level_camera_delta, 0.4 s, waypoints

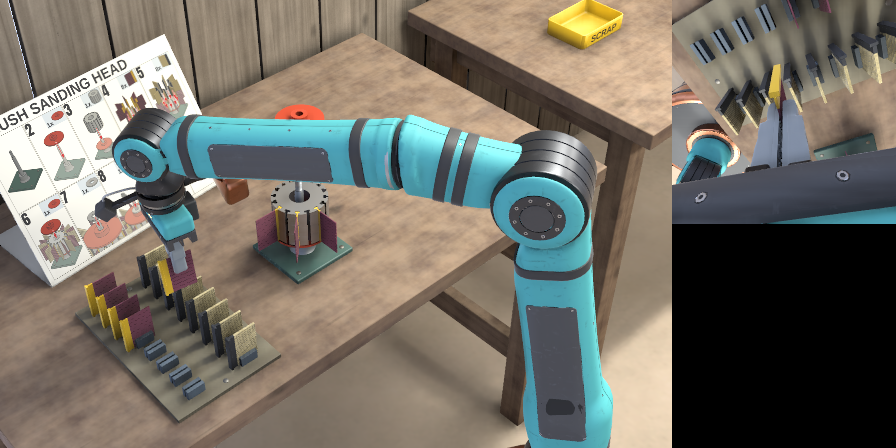R -272 1057 1146, 5 100 -1, -50 3 87, 1. Camera 2025, -2 65 76, 100 3 0

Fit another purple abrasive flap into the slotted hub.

R624464606496537489499
